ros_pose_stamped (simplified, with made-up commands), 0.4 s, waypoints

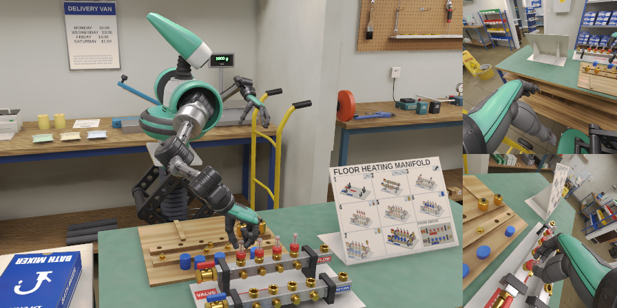R 17 -767 149, 0 0 -100, 99 13 0, 11, tips 15 33 124, 24 60 125, 6 59 125, -10 40 66, -21 39 59. L 336 22 263, -39 -38 -84, -66 75 -3, 96, tips 15 12 123, 21 -106 124, 4 -106 125, -13 -107 122, -28 -104 102. Base. Camera -313 -1709 724, 29 90 -31, 95 -30 1
right_pose: {position: {x: 0.0170, y: -0.7672, z: 0.1488}, orientation: {x: 0.660, y: 0.752, z: -0.001, w: 0.001}}
right_gripper: {position: 0.0110}
right_thumb: {thumb_x: 0.0148, thumb_y: 0.0332, thumb_z: 0.1241}
right_index: {index_x: 0.0237, index_y: 0.0598, index_z: 0.1251}
right_middle: {middle_x: 0.0060, middle_y: 0.0585, middle_z: 0.1253}
right_ring: {ring_x: -0.0101, ring_y: 0.0401, ring_z: 0.0659}
right_little: {little_x: -0.0213, little_y: 0.0386, little_z: 0.0591}
left_pose: {position: {x: 0.3359, y: 0.0217, z: 0.2633}, orientation: {x: 0.335, y: -0.900, z: 0.113, w: 0.256}}
left_gripper: {position: 0.0960}
left_thumb: {thumb_x: 0.0151, thumb_y: 0.0120, thumb_z: 0.1231}
left_index: {index_x: 0.0211, index_y: -0.1057, index_z: 0.1242}
left_middle: {middle_x: 0.0040, middle_y: -0.1062, middle_z: 0.1253}
left_ring: {ring_x: -0.0125, ring_y: -0.1069, ring_z: 0.1215}
left_little: {little_x: -0.0281, little_y: -0.1044, little_z: 0.1022}
base: {forward: 0.0000, left: 0.0000, turn_left: 0.000}

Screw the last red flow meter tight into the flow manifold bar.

right_pose: {position: {x: 0.0169, y: -0.7669, z: 0.1485}, orientation: {x: 0.773, y: 0.635, z: -0.005, w: 0.000}}
right_gripper: {position: 0.0000}
right_thumb: {thumb_x: 0.0156, thumb_y: 0.0386, thumb_z: 0.1225}
right_index: {index_x: 0.0230, index_y: 0.0571, index_z: 0.1245}
right_middle: {middle_x: 0.0060, middle_y: 0.0551, middle_z: 0.1244}
right_ring: {ring_x: -0.0101, ring_y: 0.0401, ring_z: 0.0649}
right_little: {little_x: -0.0205, little_y: 0.0388, little_z: 0.0586}
left_pose: {position: {x: 0.3361, y: 0.0216, z: 0.2633}, orientation: {x: 0.335, y: -0.899, z: 0.113, w: 0.256}}
base: {forward: -0.0001, left: 0.0001, turn_left: 0.000}
